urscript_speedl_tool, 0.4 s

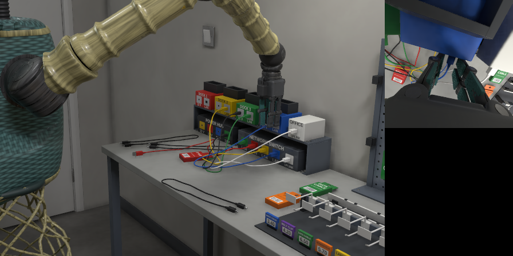R 268 453 1697, 0 100 0, 56 0 -83, 28. Base. Camera 1413, 0 27 96, 100 0 0

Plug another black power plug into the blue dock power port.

speedl(in_tool([-0.123, 0.010, -0.060, 0.00, 0.00, 0.14]), a=5)
rq_move(137)
set_base([-0.001, 0.000, -0.002])
